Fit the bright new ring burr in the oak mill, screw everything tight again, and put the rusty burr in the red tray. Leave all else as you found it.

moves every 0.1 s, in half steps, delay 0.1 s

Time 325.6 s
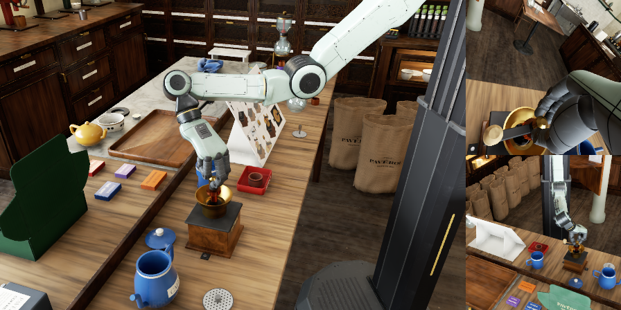C531 R486645468500600500555500417017t520537648i531574650m508574650r487548575e550589505

R502500501499580502500r500500497
R500500500499584502500m499493497r500501497
R500500500498586499500
R500500500498586499500r500501497
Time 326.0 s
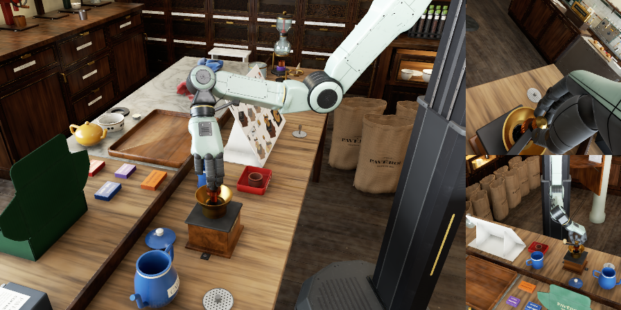C531 R486645468500600500487500401017t519537648i531573650m508573650r487549571e566602509

R500500500499582502500
R501500498499578502500r500501497
R499500497499576502500
R498500499500572500500
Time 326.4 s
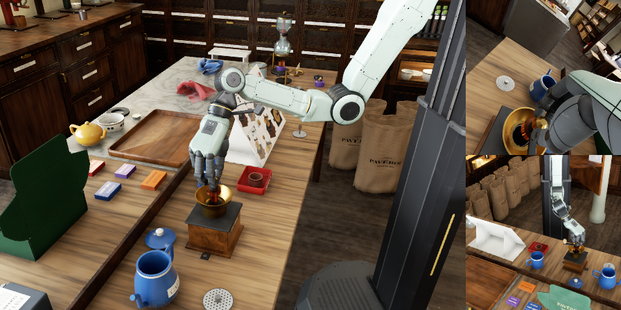C531 R486645468500600500439499421017t519537648i531573650m508573649r487550568e583611509

R498500499500570500500t502515496r500502499
R498500499500568500500
R500500500500566500500
R498500499502566501500
